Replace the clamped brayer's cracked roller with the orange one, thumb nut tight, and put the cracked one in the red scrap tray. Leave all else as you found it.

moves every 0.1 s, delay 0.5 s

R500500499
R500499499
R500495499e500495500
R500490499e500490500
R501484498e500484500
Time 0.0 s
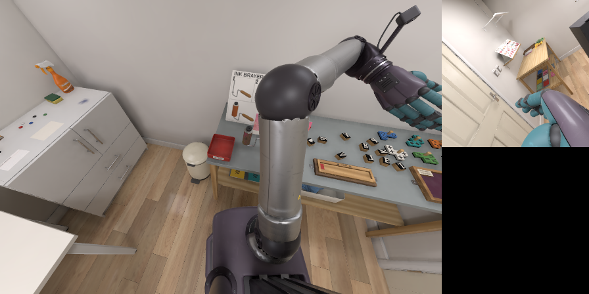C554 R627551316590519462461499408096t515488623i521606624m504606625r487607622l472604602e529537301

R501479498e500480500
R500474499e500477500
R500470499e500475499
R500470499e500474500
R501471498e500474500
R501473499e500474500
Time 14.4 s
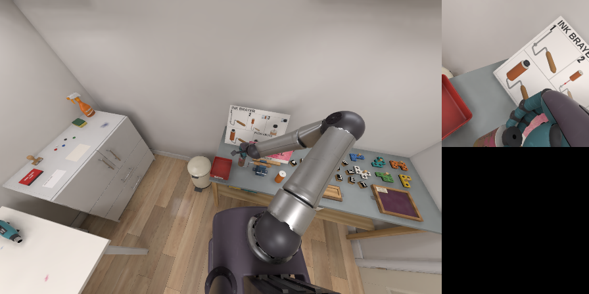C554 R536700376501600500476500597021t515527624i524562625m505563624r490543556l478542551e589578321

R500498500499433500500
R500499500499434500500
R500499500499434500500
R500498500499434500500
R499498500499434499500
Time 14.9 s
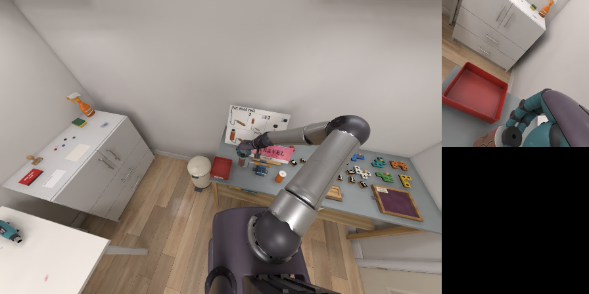C554 R536699376500600501405500531021t516527624i524563625m505563624r490543556l478542551e593580319

R499498500499434499500
R499498500499434499500
R499498500499433499500
R499498500499435499500
R499498500499444499500
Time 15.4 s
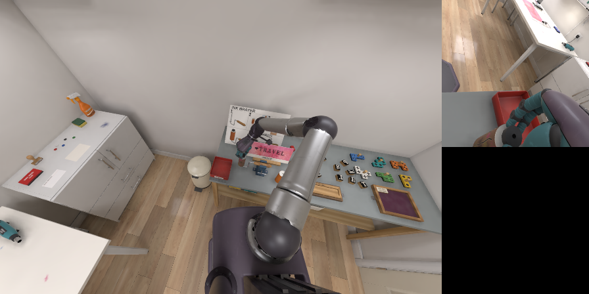C555 R537699375500600501423500436021t516527624i524563625m505563624r490543556l478542551e584592331

R499498500500456500500e481497505
R499498500500473500500t501527491m500488496
R499498500500487500500
hold
hold
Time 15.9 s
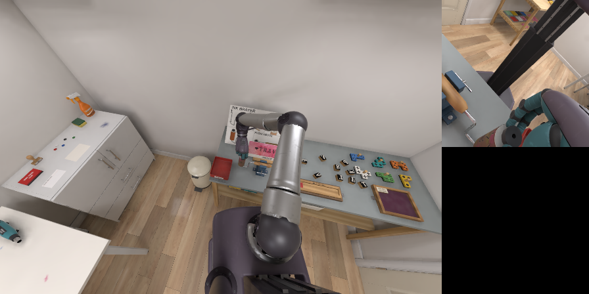C555 R537699375501600500512500401021t516527624i524563625m505563624r490543556l478542551e565595340

hold
R500499499501508500500t500514496i499492497m501493497
R500499499501518500500t500499500i500499500m500499500e510507499
R500499499501536500500t500498500i500502500m500502500
R500499499500552501500t500496500i499504500m499504500
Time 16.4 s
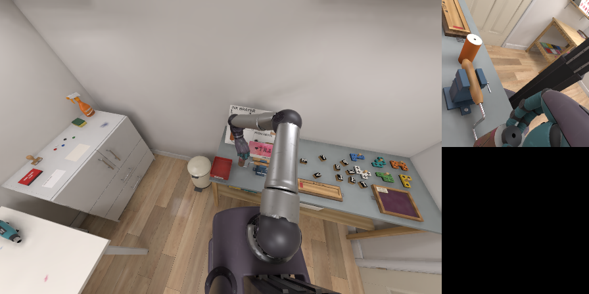C555 R537699376501600500543500410021t516528624i524564626m505564625r490543556l478542551e560594341

R500500499500562501500t500494500i499507500m500507500r500499502l500499501
R501499499500566501500t499495500m500506500r500497503l501497503
R501499499500567501500t499498500i500503500m501503500r500498506l500499504
R501499499501568501500r500499504l500499503
R501499499501568501500t500501500r500500503l501499506
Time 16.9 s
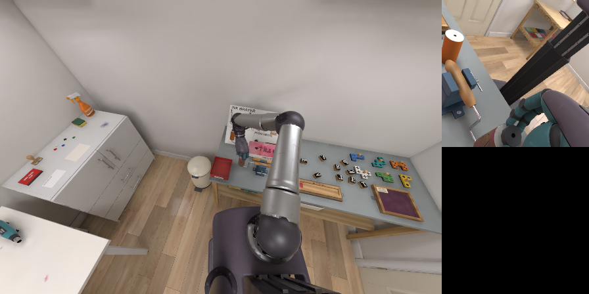C555 R537699376501600501517500401025t516526624i525566626m505566626r490543556l478542551e563595341

R501499499501568501500t500501500r500500502
R501499499500568501500r500500502
R501499498500568501500r500500502
R500499498501568501500r500500502
R500499498501568501500r500500502
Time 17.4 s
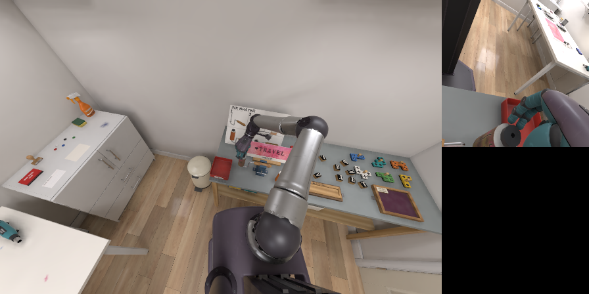C555 R536699376501600500426501432035t515521624i524572626m506572626r490540561l478540555e579595334

R501500498501568500500r500500502
R501500498501567500500
R501500498501567500500
R501499497501567499500e474489515
R501499497501568499500
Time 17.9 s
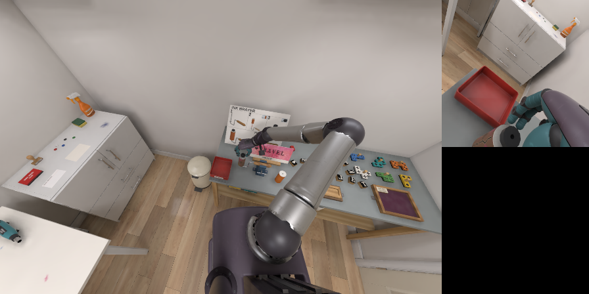C554 R536699376500600500404500528035t515522624i524572626m506572626r490540564l479539559e593584321

R501500496500568499500
R501500496500568499500t500501500e461509530
R501500496500567498500e462515530
R501500497499567498500e463520529
R500500496499567499500
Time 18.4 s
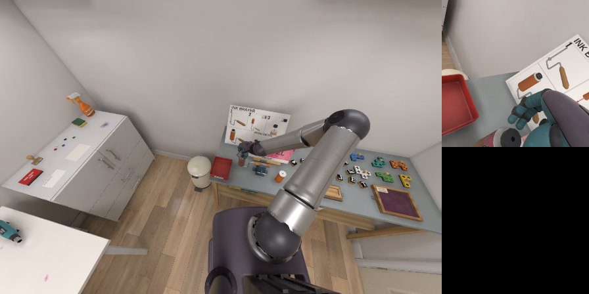C554 R536699377499600500473499596035t515521624i524572626m506572626r490540566l479539559e589575320

R499500497499567499500e472527523
R499500496499567499500
R499500497499567499500
R499499497499567500500
R499499498499568500500
